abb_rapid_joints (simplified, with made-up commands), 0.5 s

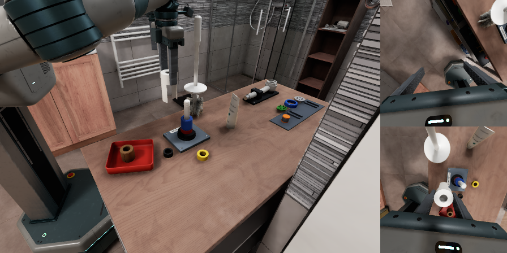R joints 109 31 -92 94 -73 96 -141, 613 -146 224, -1 0 -100, 42 -91 0, 53. L joints 115 41 -95 104 -69 97 -117, 563 216 252, 0 0 -100, 0 -100 0, 128. Torso joints 664. Camera 593 -798 491, 12 80 -59, 99 -14 2
T_ROB_R: MoveAbsJ [108.8,31.2,-92.2,94.4,-73.2,96.2,-140.8], v10, fine, tool0;
T_ROB_R: g_MoveTo 53.5;
T_ROB_L: MoveAbsJ [115.1,41.4,-94.5,104.1,-68.8,97.1,-116.6], v10, fine, tool0;
T_ROB_L: g_MoveTo 128.0;
Set_torso [664.3];

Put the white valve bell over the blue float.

T_ROB_R: MoveAbsJ [111.3,31.6,-93.1,80.3,-73.5,100.9,-151.4], v200, fine, tool0;
T_ROB_R: g_MoveTo 49.5;
